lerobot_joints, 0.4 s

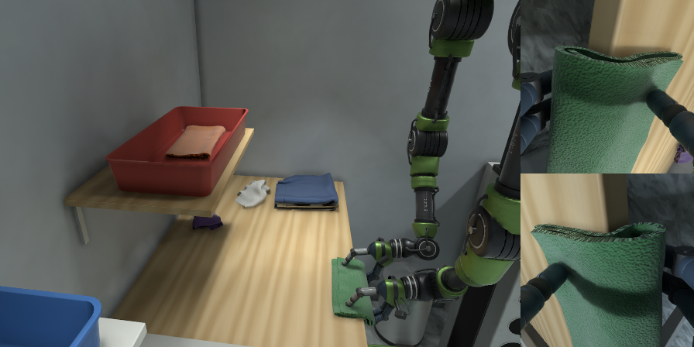R joints -91 -13 49 -84 -86 -35, 283 -97 -2, 68 0 -73, -73 3 -68, 63, tips 0 -41 145, 12 39 146, -12 39 147. L joints -91 -9 46 -83 -88 -32, 285 78 0, 70 -1 -72, 71 10 69, 63, tips 0 40 145, 12 -39 147, -12 -39 147. Torso joints 803. Base. Camera 470 873 806, 12 -90 -43, -99 -14 0
{"right_j1.pos": -90.9, "right_j2.pos": -12.8, "right_j3.pos": 49.1, "right_j4.pos": -84.3, "right_j5.pos": -85.8, "right_j6.pos": -35.3, "right_grip.pos": 50, "right_thumb_x.pos": 0.0, "right_thumb_y.pos": -40.9, "right_thumb_z.pos": 145.4, "right_index_x.pos": 11.5, "right_index_y.pos": 39.1, "right_index_z.pos": 146.4, "right_middle_x.pos": -11.5, "right_middle_y.pos": 39.3, "right_middle_z.pos": 146.7, "left_j1.pos": -90.7, "left_j2.pos": -9.5, "left_j3.pos": 45.9, "left_j4.pos": -83.1, "left_j5.pos": -87.7, "left_j6.pos": -31.9, "left_grip.pos": 50, "left_thumb_x.pos": 0.0, "left_thumb_y.pos": 40.4, "left_thumb_z.pos": 145.5, "left_index_x.pos": 11.5, "left_index_y.pos": -39.2, "left_index_z.pos": 146.7, "left_middle_x.pos": -11.5, "left_middle_y.pos": -39.3, "left_middle_z.pos": 146.5, "t1.pos": 802.5, "forward.pos": 0.0, "left.pos": 0.0, "turn_left.pos": 0.0}

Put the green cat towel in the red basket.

{"right_j1.pos": -92.9, "right_j2.pos": -14.0, "right_j3.pos": 52.1, "right_j4.pos": -82.6, "right_j5.pos": -87.2, "right_j6.pos": -36.8, "right_grip.pos": 39, "right_thumb_x.pos": 0.0, "right_thumb_y.pos": -33.6, "right_thumb_z.pos": 145.4, "right_index_x.pos": 11.5, "right_index_y.pos": 31.8, "right_index_z.pos": 146.4, "right_middle_x.pos": -11.5, "right_middle_y.pos": 32.1, "right_middle_z.pos": 146.7, "left_j1.pos": -92.2, "left_j2.pos": -10.9, "left_j3.pos": 49.2, "left_j4.pos": -81.8, "left_j5.pos": -88.8, "left_j6.pos": -33.6, "left_grip.pos": 39, "left_thumb_x.pos": 0.0, "left_thumb_y.pos": 33.0, "left_thumb_z.pos": 145.5, "left_index_x.pos": 11.5, "left_index_y.pos": -31.9, "left_index_z.pos": 146.7, "left_middle_x.pos": -11.5, "left_middle_y.pos": -32.1, "left_middle_z.pos": 146.5, "t1.pos": 802.5, "forward.pos": 0.1, "left.pos": -0.1, "turn_left.pos": 0.0}
